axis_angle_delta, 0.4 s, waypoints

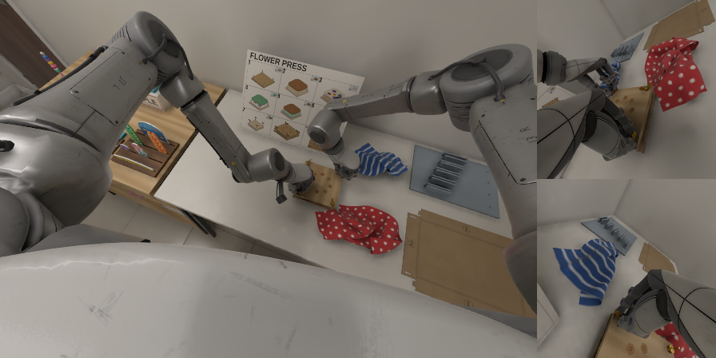R 556 -169 52, 0 0 -100, -21 -98 0, 2, tips 17 42 134, 26 59 136, 7 61 135, -11 44 70. L 457 -26 53, 1 0 -100, -54 84 0, 3, tips 17 -40 134, 26 -60 136, 7 -59 135, -11 -43 71. Base. Camera 120 13 735, 46 9 -88, 19 -98 0

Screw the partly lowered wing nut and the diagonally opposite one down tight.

right position: 0.0 0.0 0.0; rotation: 0.05 0.04 1.00 0.8; gripper: 0.0; thumb: 0.0 0.9 -0.3; index: -0.2 -0.7 -0.3; middle: 0.0 -0.4 -0.2; ring: 0.0 0.0 -0.4
left position: 0.0 0.1 0.0; rotation: 0.01 0.01 -1.00 56.0; gripper: 0.0; thumb: 0.0 -0.8 -0.3; index: -0.1 0.7 -0.2; middle: 0.0 0.4 -0.1; ring: 0.0 -0.1 -0.4
base: 0.0 0.0 0.0
